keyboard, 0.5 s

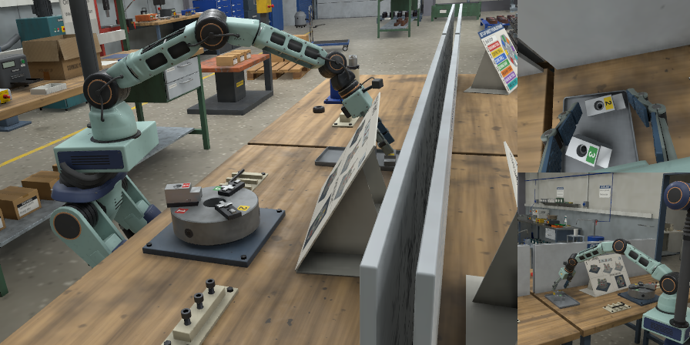R 344 470 1413, 54 83 -16, -27 -1 -96, 87. Base. Camera 540, -3 35 94, 100 7 0

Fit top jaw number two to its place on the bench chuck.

> d2 f7
